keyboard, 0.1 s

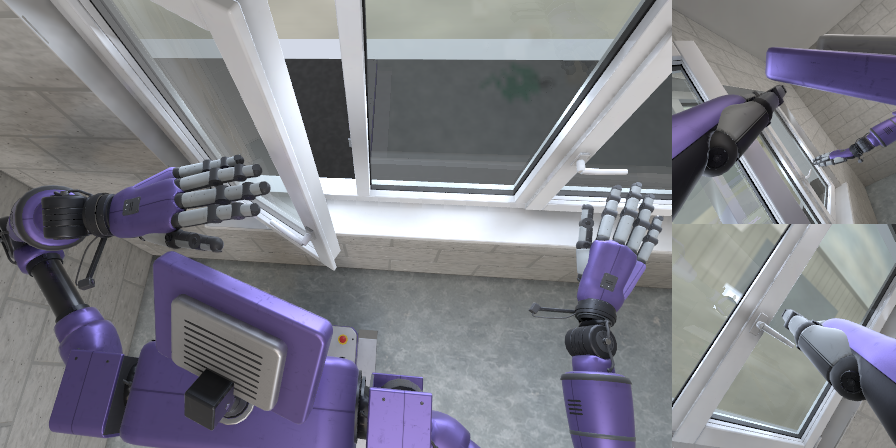R 619 1235 391, 24 71 66, 35 -70 63, 49, tips 97 182 130, 46 246 176, 8 268 179, -31 254 170, -70 215 149. L -297 834 301, 74 67 3, -67 74 -4, 51, tips 97 -182 131, 46 -251 170, 8 -268 180, -31 -254 171, -68 -211 155. Camera 2361, -9 93 35, 100 9 0

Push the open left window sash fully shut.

L> middle 0 1 3
